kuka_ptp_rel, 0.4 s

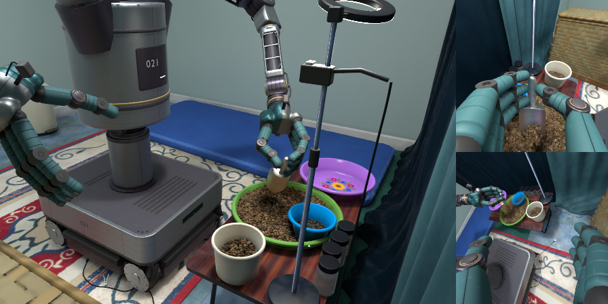R joints 70 39 -2 121 59 44 -51, 378 -464 417, 52 53 -67, 32 -85 -42, 202, tips 0 -119 232, 37 116 235, 0 116 235, -37 116 235. L joints 60 91 35 97 -136 -11 105, 661 38 245, 44 -76 -47, -86 -51 1, 15, tips 0 23 230, 37 -18 234, 0 -21 234, -37 -17 234. Torso joints 30. Camera 973 -884 724, -45 79 -43, 86 50 2

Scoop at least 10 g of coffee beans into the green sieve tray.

R: PTP_REL {A1 -0.02, A2 -0.05, A3 -0.01, A4 0.01, A5 -0.02, A6 0.01, A7 0.06}
L: PTP_REL {A1 5.26, A2 3.69, A3 -3.01, A4 -7.75, A5 -0.12, A6 -19.96, A7 1.94}
L: GRIP(0.1)
L: SET_thumb({thumb_x 0.0, thumb_y -1.2, thumb_z 0.0})
L: SET_index({index_x 0.0, index_y -0.9, index_z 1.0})
L: SET_ring({ring_x 0.0, ring_y -1.4, ring_z 0.9})
